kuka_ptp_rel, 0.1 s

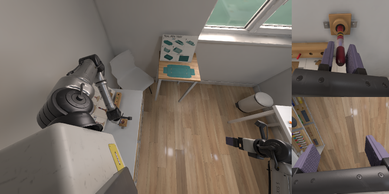R joints 59 32 -59 84 -115 90 -9, 606 -191 397, 9 15 -98, 78 -63 -2, 94. L joints 31 65 -118 125 6 -57 -129, 88 307 144, 0 0 -100, -73 -68 0, 27. Torso joints 707. Base. Head 60 65. Camera 190 52 954, 21 36 -91, 87 -50 0

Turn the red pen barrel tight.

L: PTP_REL {A1 -2.58, A2 0.44, A3 3.06, A4 0.00, A5 0.31, A6 -0.09, A7 10.06}
